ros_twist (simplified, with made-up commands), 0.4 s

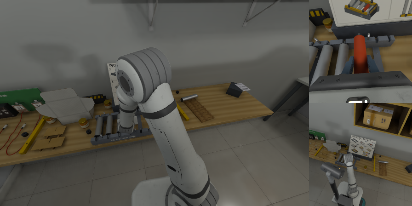R 534 230 83, 76 5 -65, 7 -100 0, 37. Base. Head -9 43. Camera 6 137 692, 73 -12 -68, -16 -99 0

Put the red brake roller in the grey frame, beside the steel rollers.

twist: {linear: {x: 0.000, y: -0.002, z: -0.032}, angular: {x: 0.00, y: 0.00, z: -0.02}}
gripper: {position: 0.027}
cmd_vel: {linear: {x: 0.000, y: 0.000}, angular: {z: 0.000}}
head: {pan: 0.00, tilt: 0.00}
